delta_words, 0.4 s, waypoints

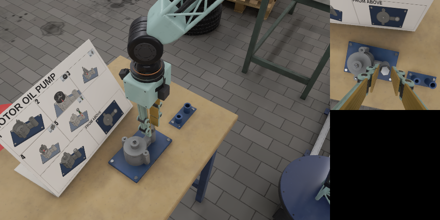R -45 765 561, 0 100 0, 52 0 85, 37. Camera 862, 0 77 63, 100 0 0

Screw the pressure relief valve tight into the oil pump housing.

R up 1 ccw 38
